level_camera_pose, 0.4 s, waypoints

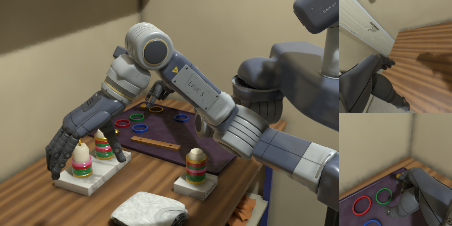R -89 637 1586, -61 79 -7, -11 1 99, 44, tips 15 6 124, 15 87 126, 6 44 74, -10 40 66, -21 39 59. L -148 384 668, 0 100 0, 95 0 30, 96, tips 15 12 123, 21 -106 124, 4 -106 125, -13 -107 122, -28 -104 102. Base. Camera 721, 0 40 92, 100 1 0
R478659646439579493489501599044t500500500i500500500m500500500r500500500l500500500 L463596417500600500595500530096t500500500i500500500m500500500r500500500l500500500 B500500500

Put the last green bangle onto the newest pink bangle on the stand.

R478661647439579493489501599044t500499500m500500499l500500499 L463598417500600500595500530096 B500501500
